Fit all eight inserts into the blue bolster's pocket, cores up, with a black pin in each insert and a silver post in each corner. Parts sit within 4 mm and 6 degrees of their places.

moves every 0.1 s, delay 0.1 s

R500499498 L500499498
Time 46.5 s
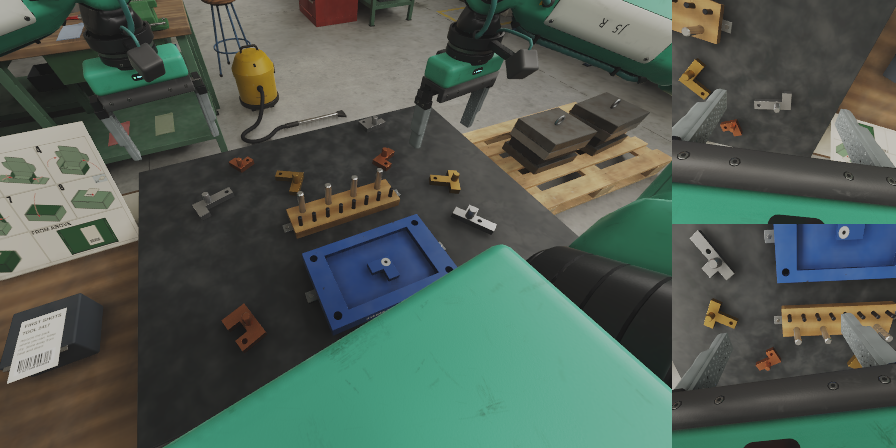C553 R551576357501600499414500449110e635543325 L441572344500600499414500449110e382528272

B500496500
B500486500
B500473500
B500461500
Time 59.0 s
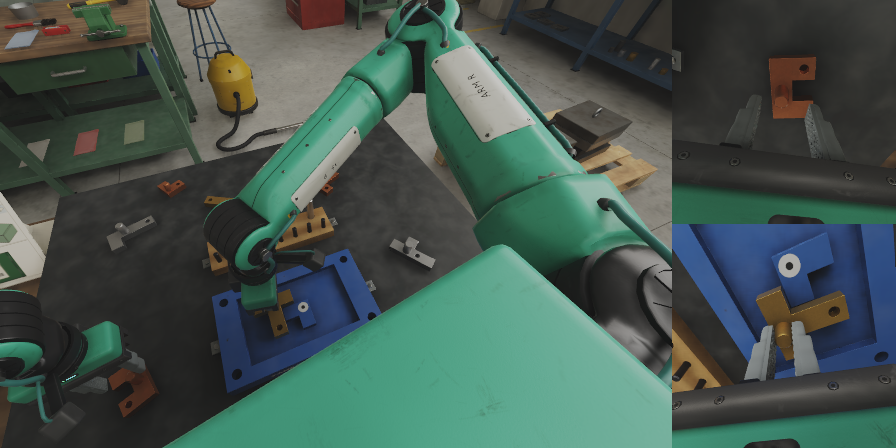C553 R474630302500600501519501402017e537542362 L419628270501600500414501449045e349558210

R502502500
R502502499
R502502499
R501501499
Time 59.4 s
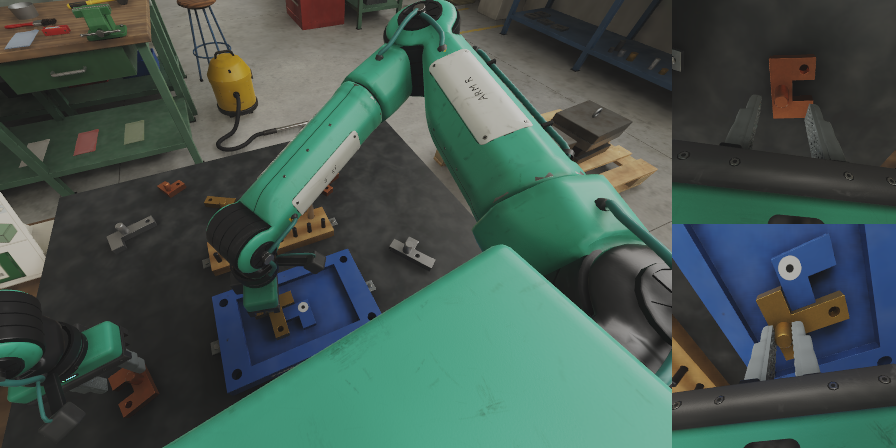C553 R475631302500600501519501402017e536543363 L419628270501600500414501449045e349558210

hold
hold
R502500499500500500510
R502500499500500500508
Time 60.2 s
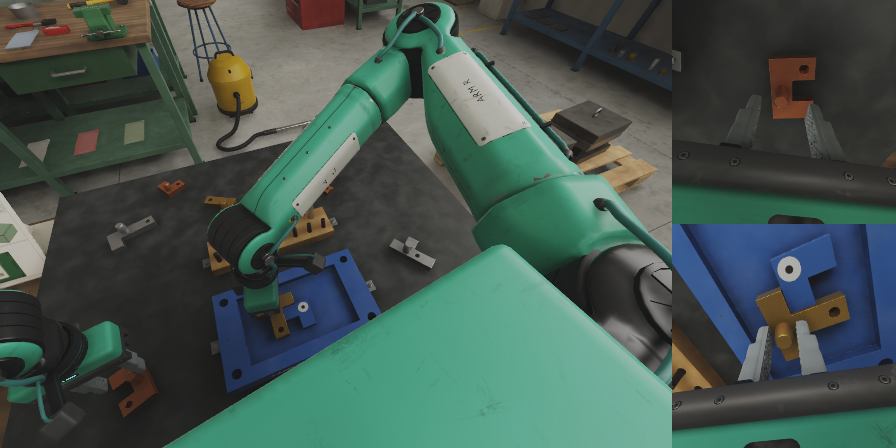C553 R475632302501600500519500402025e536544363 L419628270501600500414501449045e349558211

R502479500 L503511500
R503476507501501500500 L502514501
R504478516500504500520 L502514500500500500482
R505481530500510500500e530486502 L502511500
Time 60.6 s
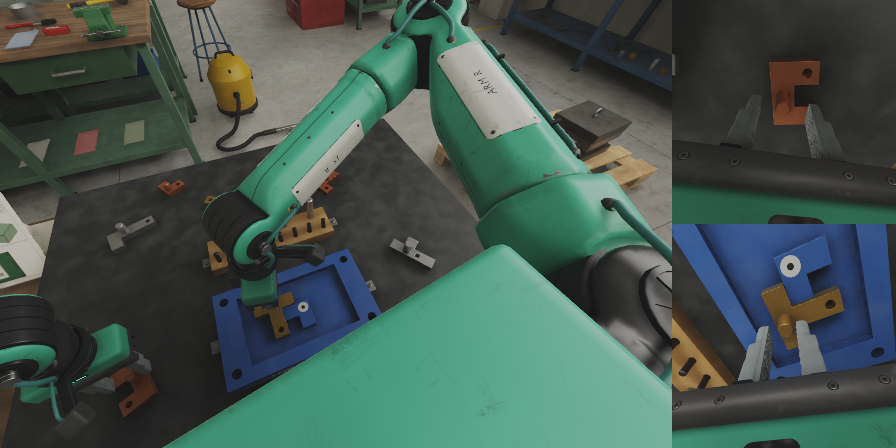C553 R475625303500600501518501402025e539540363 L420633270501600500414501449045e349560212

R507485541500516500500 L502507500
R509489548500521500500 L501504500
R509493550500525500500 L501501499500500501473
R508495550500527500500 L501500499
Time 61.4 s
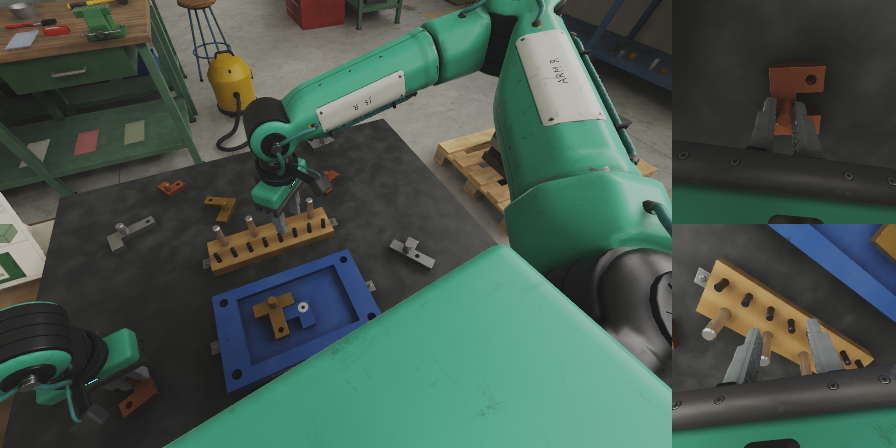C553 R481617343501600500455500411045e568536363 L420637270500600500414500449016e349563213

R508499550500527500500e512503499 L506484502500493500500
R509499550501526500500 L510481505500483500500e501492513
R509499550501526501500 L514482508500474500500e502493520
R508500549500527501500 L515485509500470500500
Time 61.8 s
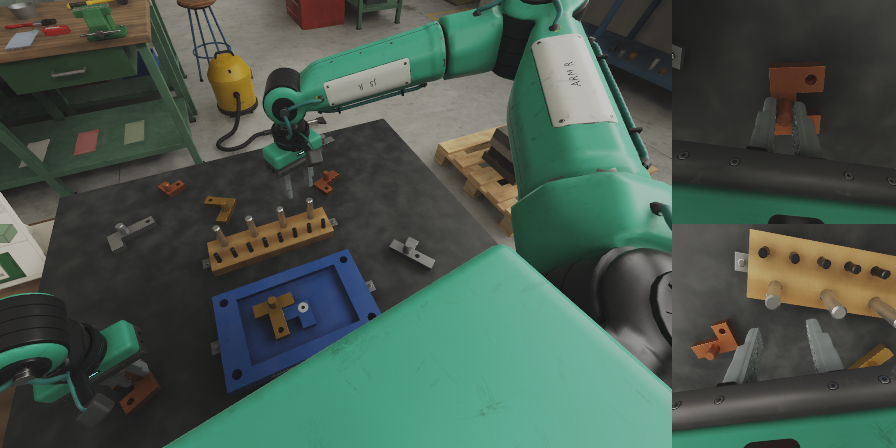C553 R484617366501600500423500437045e574537362 L422633272500600500422500437016e350561216

R508502550500527500500 L516488509500469500500
R508501550501527500500 L516490509500468500500
R508501549501527500500 L516491508500468500500
R508502550501527500500e487504503 L517492509501468500500
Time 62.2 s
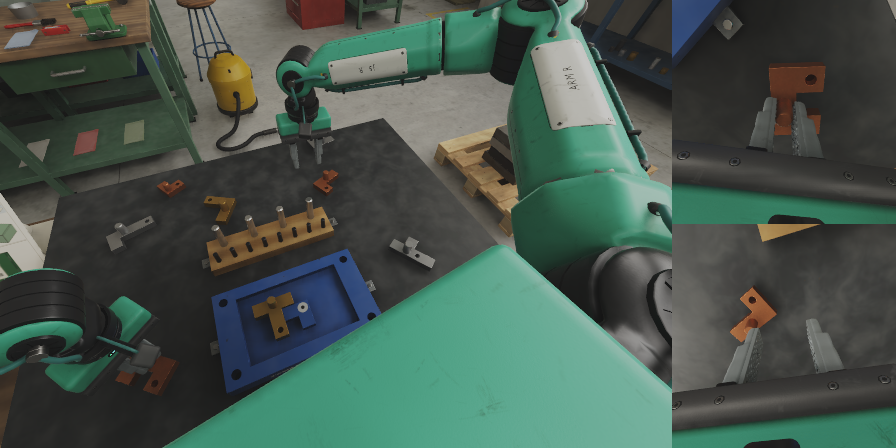C553 R488618388500600499403500474045e574539362 L429627276500600500460500408016e351560225

R508504549501526500500e482505504 L517493509501469500500
R508504550501527500500e480508504 L517493509500469500500
R508506549500527500500e476511504 L517493509500468500500
R507508547500525500500 L517493509500468500500
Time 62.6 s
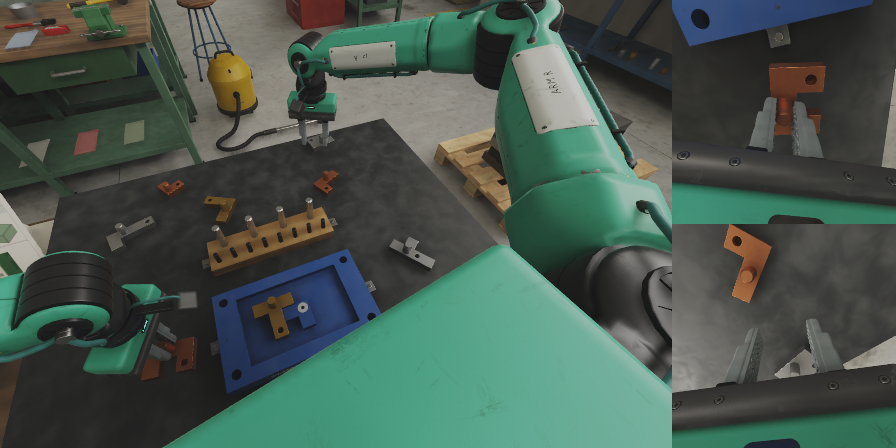C553 R491620411500600500401500515045e569542363 L436625280500600500507500400016e355562236

R506510544501522500500 L516494509500469500500
R505512536502515500500 L516494509500469500500e511501522
R504513528501509500500 L517494509501469499500e511501520
R503513518501505500500 L517494509501468499500e511502519
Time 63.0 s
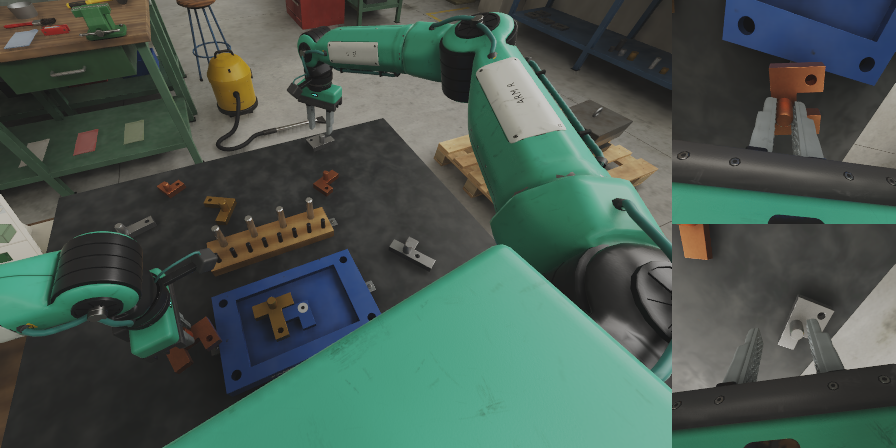C553 R494625430500600499412501547045e557548365 L443623284500600500553500415016e359563246

R501513508 L517495508500468500500e511503520
R500507502 L517495509500469500500e513505520
L517496509500469500500e513505519
L517497509500468500500e512505518
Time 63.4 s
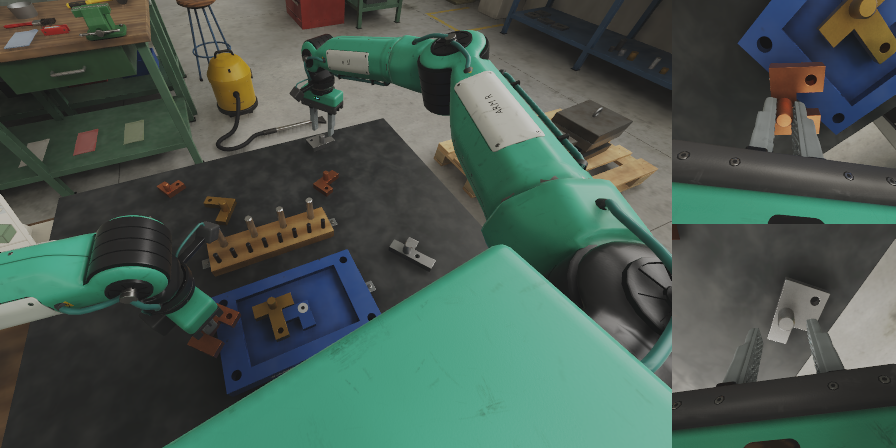C553 R495630436500600500414500551045e552553365 L451622289500600500587500451016e364565255

R500499498 L517498509501468500500e513503518
L517500510501469500500
L517503509500471499500
L514507507500480499500
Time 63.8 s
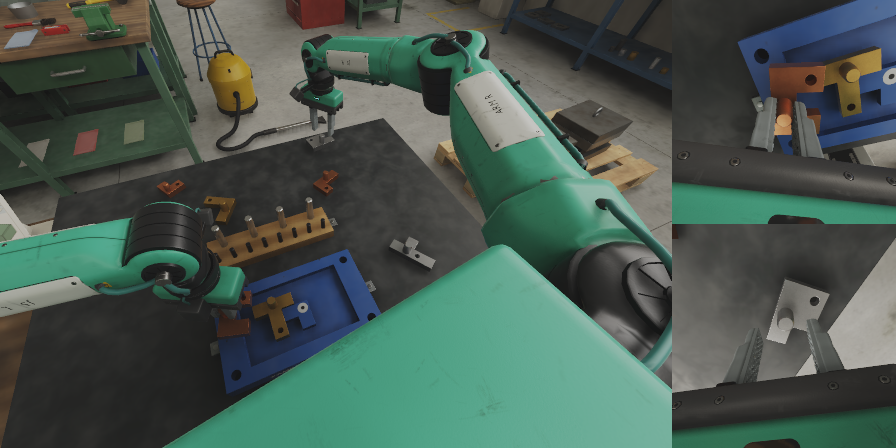C553 R495630436500600500414500550045e552553365 L458621294500600500600500497016e371566263

L508509504500489500500
L503505500
L501500498
L500498498
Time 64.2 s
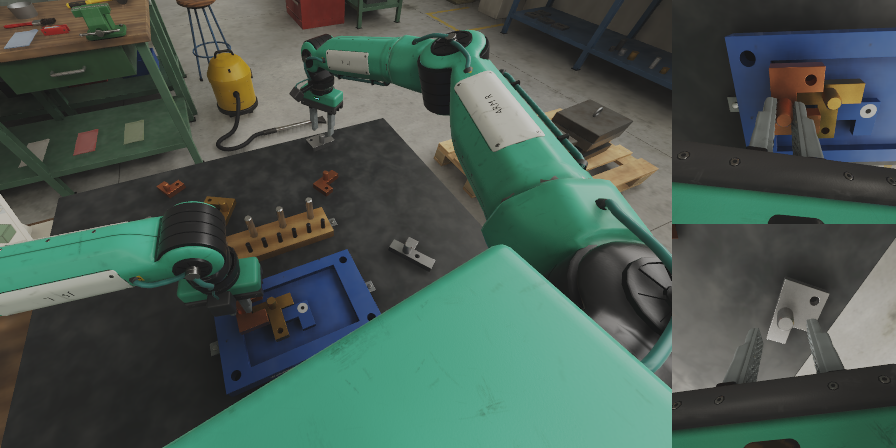C553 R494630436500600500414500550045e552553364 L462625296500600499598500518016e374570267

hold
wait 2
R500498497
R499497497
hold
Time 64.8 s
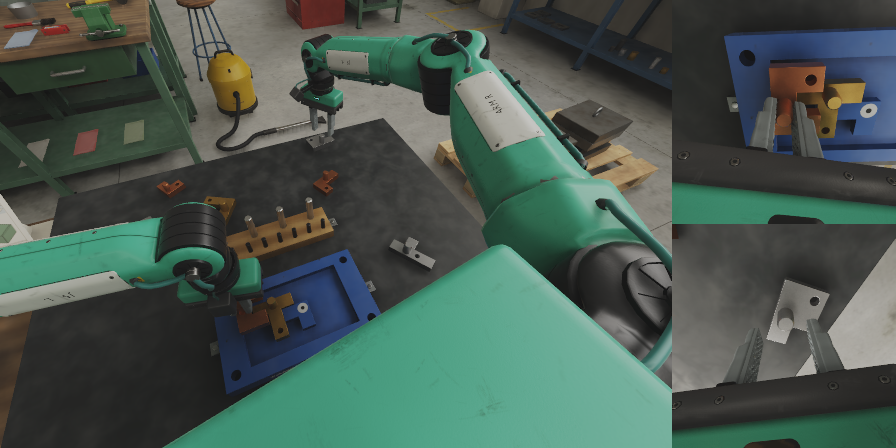C553 R494630436500600500414500550045e552553365 L462625296500600500598500518016e374570267

L500498499
R500499498
hold
L500499498
L500500498
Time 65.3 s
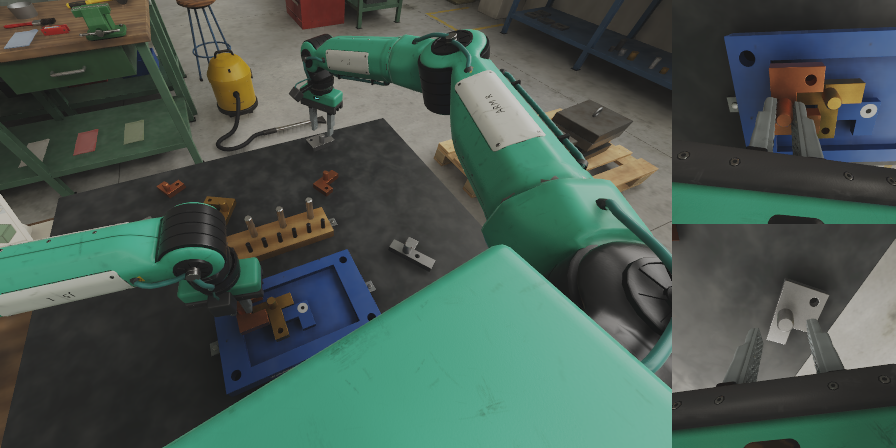C553 R494630436500600500414500550045e552553365 L462625296500600500598500518016e374570267

L500502498
L500502499
L500501499
L500501499
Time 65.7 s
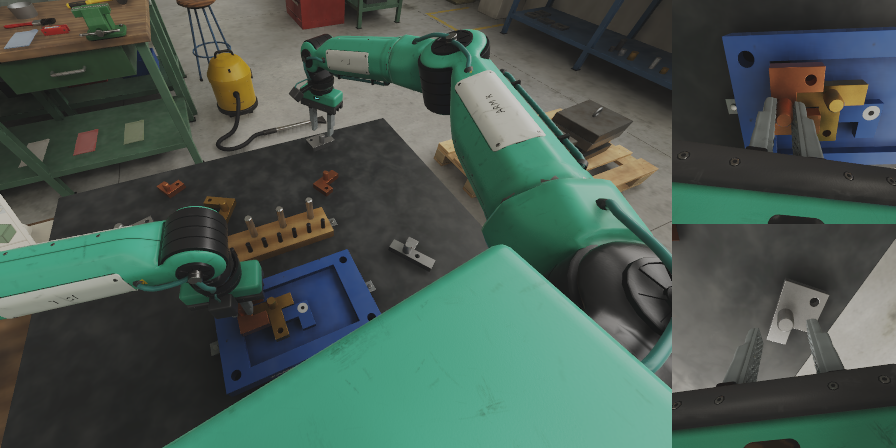C553 R494630436500600500414500550045e552553365 L462627296500600500598500518016e374571267

hold
hold
L500499499
hold
L501500499
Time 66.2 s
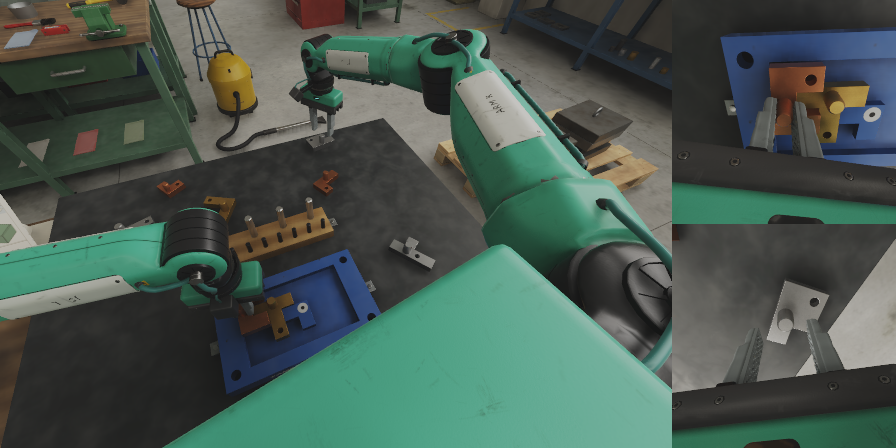C553 R494630436500600500414500550045e552553365 L463628296500600500598500518016e374572267

L501500499
L500500498
L500501498
L500502499
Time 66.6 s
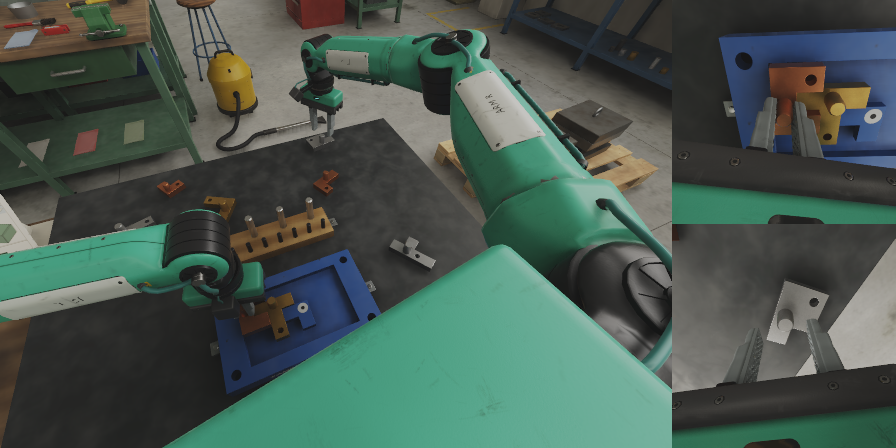C553 R494630436500600500414500550045e552553365 L463629296500600500598500518016e375572267

L500503499
L499503499
L499502499
L499500499
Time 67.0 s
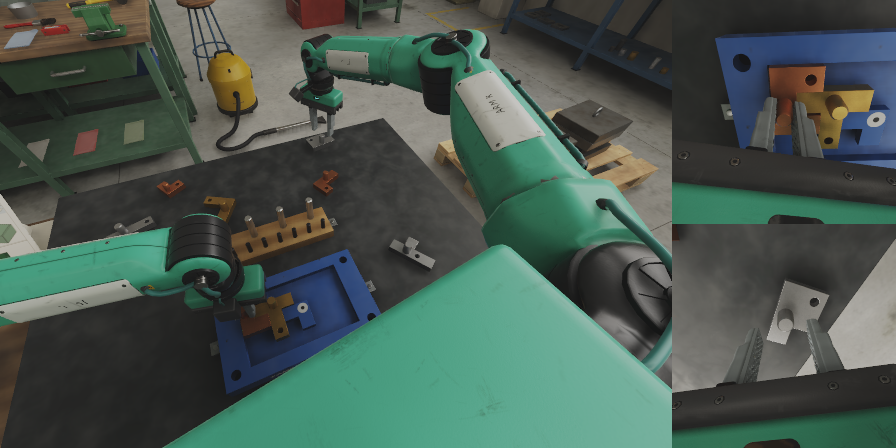C553 R494630436500600500414500550045e552553365 L463631296500600500598500518016e375573266

hold
hold
L500500499500499500510
L500500499500499500508
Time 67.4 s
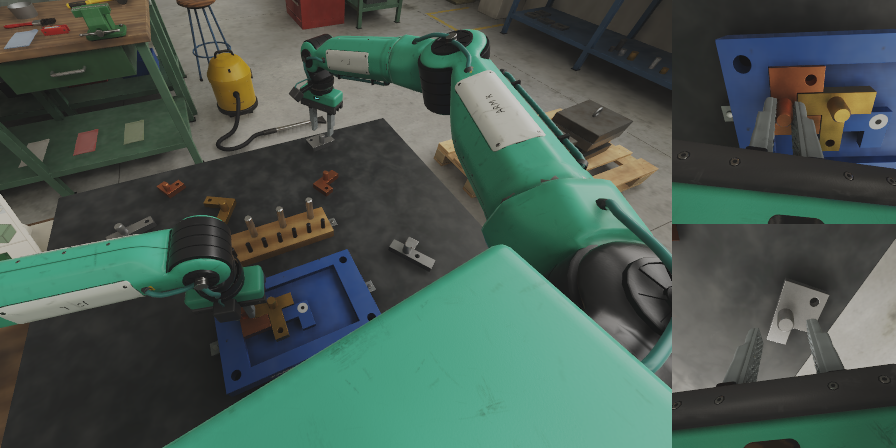C553 R494630436500600500414500550045e552553365 L462631296500600499598500518016e374574266

hold
hold
R500499498 L500497498
R499504498 L500489498
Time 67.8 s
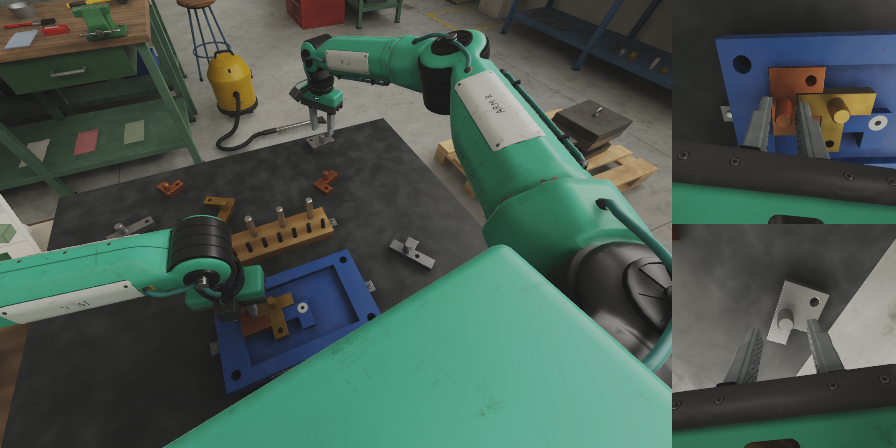C553 R494630436500600500414500550045e552553365 L462632296500600499598500519024e374574266

R499509498 L499482499
R499512498 L497479499
R500512498500500500484 L494480501500500500521
R500510498 L485480504
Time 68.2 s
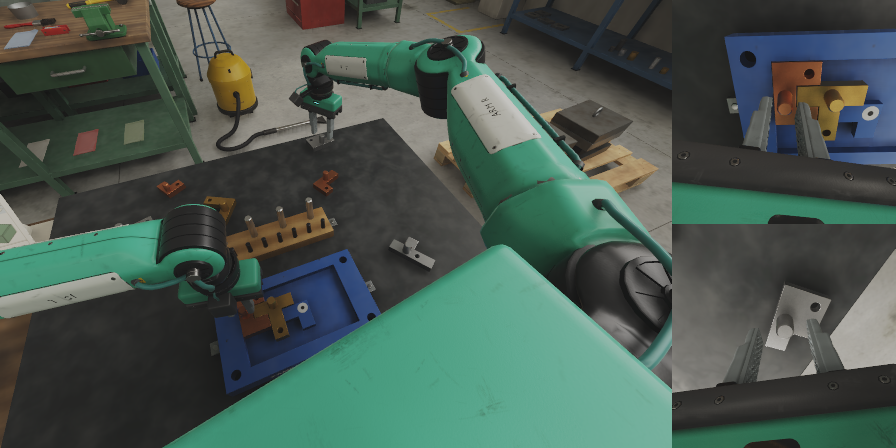C553 R494634436500600500414500550045e551555365 L462625296500600499598500519024e374570267

R500506499 L475480506
R499503498 L465480509
R499500498500500500471 L460481511
R500499498 L457482512501500500500
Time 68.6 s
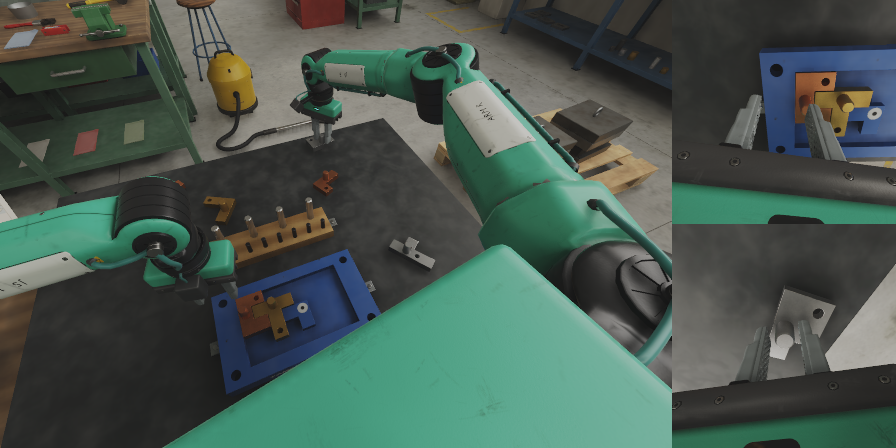C553 R494638436500600500414500550029e550557364 L451616300500600499598500519045e367564260

L457483513e483488473
L459485512e486488476
R501497498 L461487511
R501490498 L467491509
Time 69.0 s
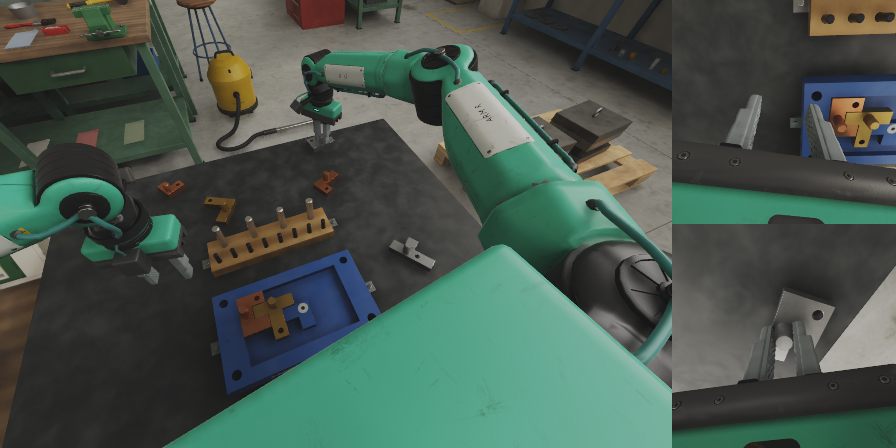C553 R494638436500600499414500550018e550558365 L433610306500600500598500519045e360560248

R500481496 L472494508
R498472486 L480500505
R497467473 L488504502
R496468462501501501500 L494503500
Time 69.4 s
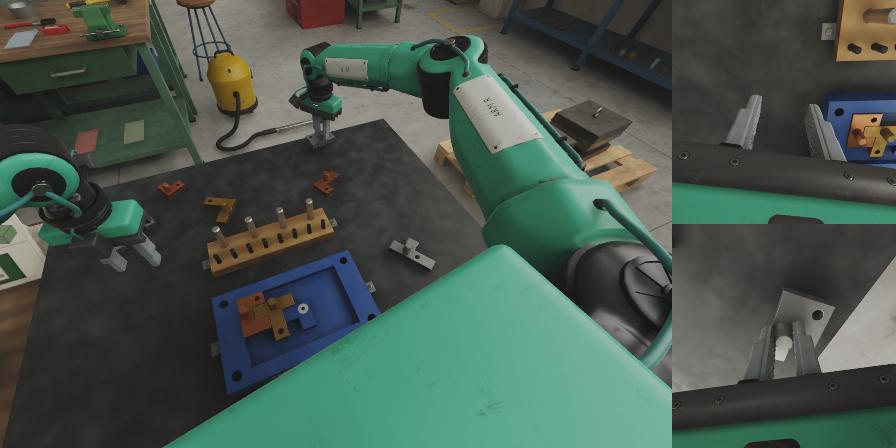C553 R494632433500600500414501550018e554553364 L420608310500600500598500519045e357558241

R495473454500502501500
R495479450
R494482450499501500500
R494485449499502500500e513485496
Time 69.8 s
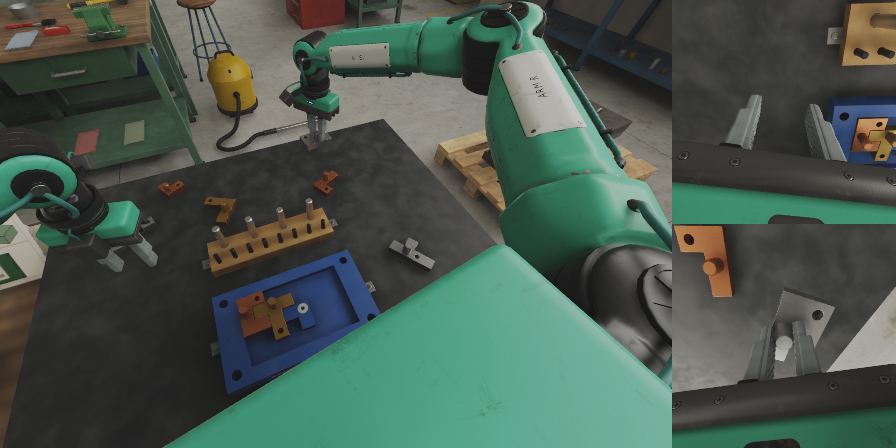C553 R491621415500600500415499552018e567543363 L419609310500600500598500519045e356559240

R493486448500502500500e510485496
R494487447e510488496
R494488447499501500500e506490497
R494489447499502500500e502492498
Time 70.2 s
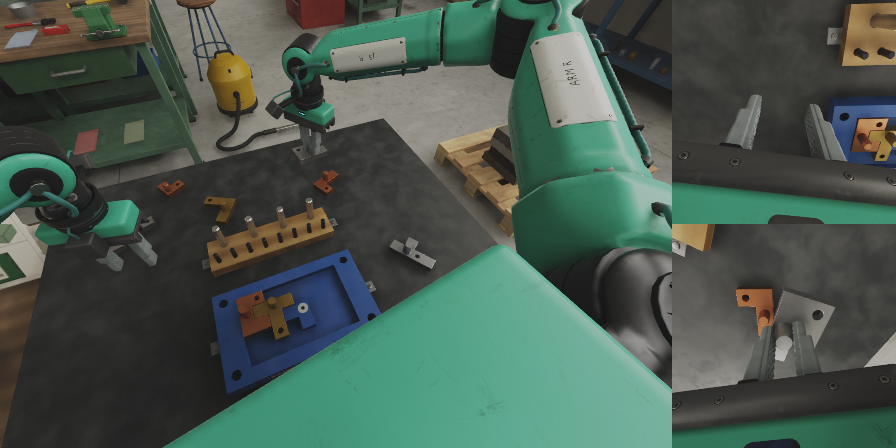C553 R489616393500600501416500554018e574536361 L419608310500600500598500519045e356559241

R493490447e500491498
R493491447500502500500e499490498
R494492447e495492499
R493492447499501500500e492493500
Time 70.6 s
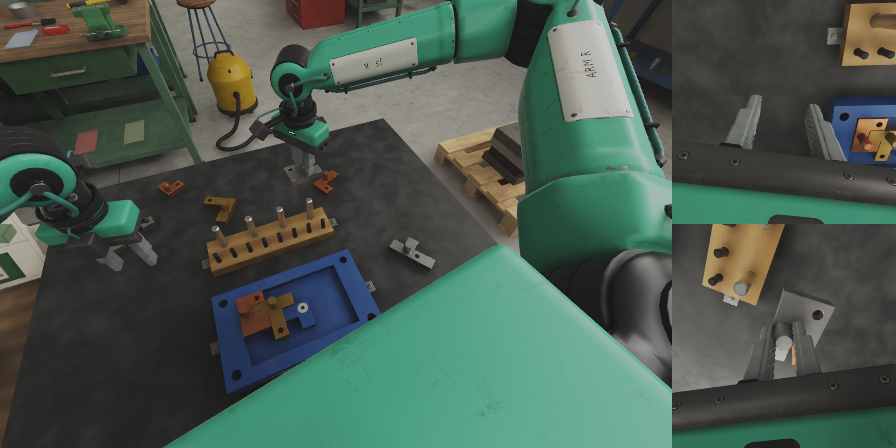C553 R486612370500600500417500556018e576532360 L419609310500600500598500519045e356559241

R493492446499501500500e489492500
R494493447500502500500e486491500
R494494447e483490500
R494495447500501501500e479491500
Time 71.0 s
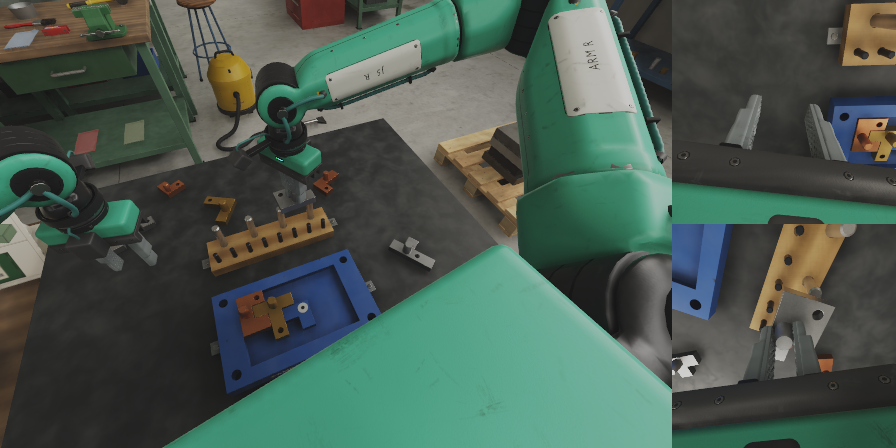C553 R484610347500600500419500558018e572528360 L419609310500600500598500519045e356559241

R494495446499502501500e474492499
R494496447499502500500e472493500
R494498447e467493499
R494500447500501500500e462492497
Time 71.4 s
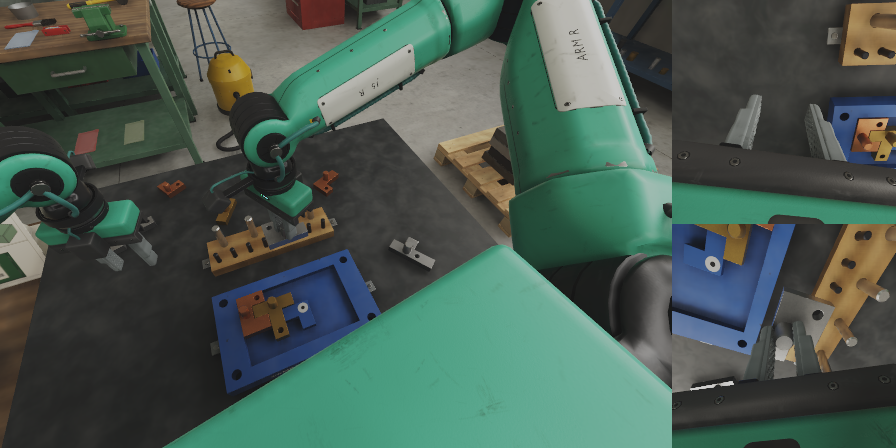C553 R481608324500600500420500560018e562523360 L419609310500600500598500519045e356559241

R494501447500502500500e458493496
R494504448e454496494
R494508448499501500500e451499492
R495514452499502500500e451504491
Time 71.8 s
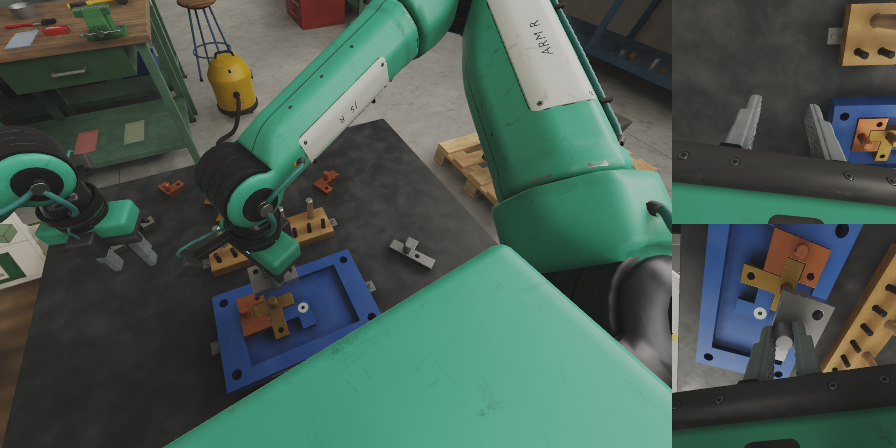C553 R478610301500600501421500562018e543520358 L419609311500600500598500519045e356559241

R496518457e452510490
R498522468e460514491
R499525479e470517494
R500522490e482516497
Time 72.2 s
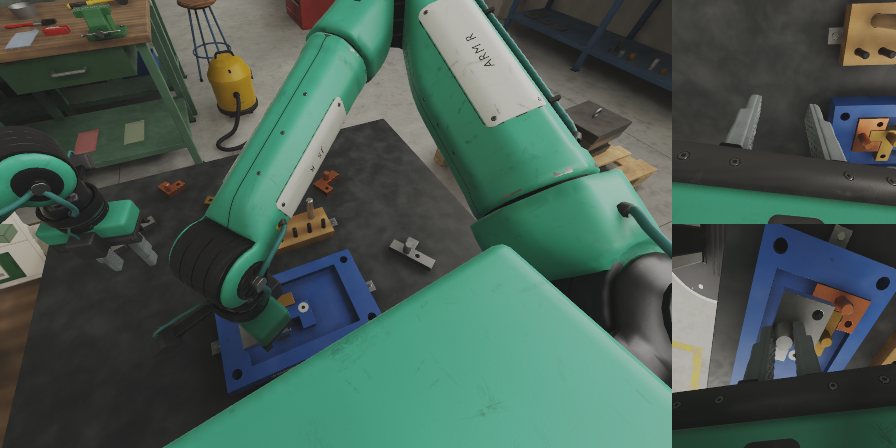C553 R476618283501600500422500563018e522523353 L419609311500600500598500519045e357559241

R501515497
R501507499
hold
hold
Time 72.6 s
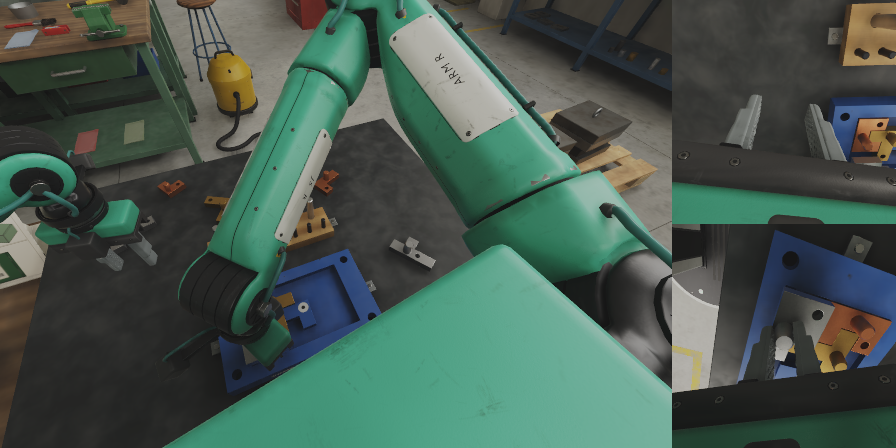C553 R476626281500600500422501563018e516528352 L419609311500600500598500519045e357559241

hold
hold
R502499500 L502499500
R503499501 L503499500
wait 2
